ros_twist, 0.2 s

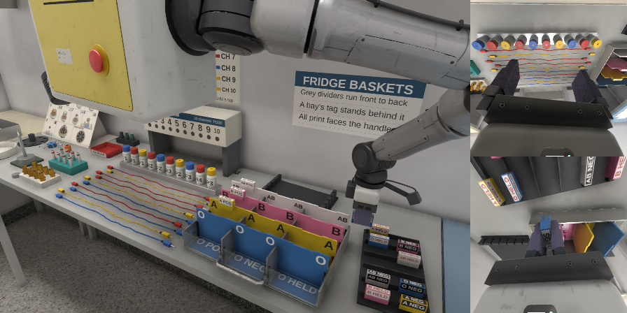R 361 -382 133, 0 0 -100, -98 -21 0, 12. L 393 369 310, 6 -6 -100, -6 -100 6, 94. Base. Camera -355 -528 609, 72 56 -41, 61 -79 -1

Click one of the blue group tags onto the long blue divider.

right_twist: {linear: {x: -0.113, y: 0.209, z: 0.032}, angular: {x: -0.02, y: -0.03, z: -0.09}}
right_gripper: {position: 0.000}
left_twist: {linear: {x: 0.000, y: 0.000, z: 0.000}, angular: {x: 0.00, y: 0.00, z: 0.00}}
left_gripper: {position: 0.094}
cmd_vel: {linear: {x: 0.000, y: 0.000}, angular: {z: 0.00}}
